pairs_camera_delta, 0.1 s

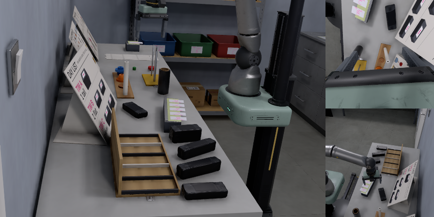R -52 -311 1719, -11 92 38, -87 9 -48, 110. Base. Camera 1472, 8 -93 -37

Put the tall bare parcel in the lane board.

position x=+0 y=+0 z=+0 | base forward=+0 left=+8 turn_left=+0.0
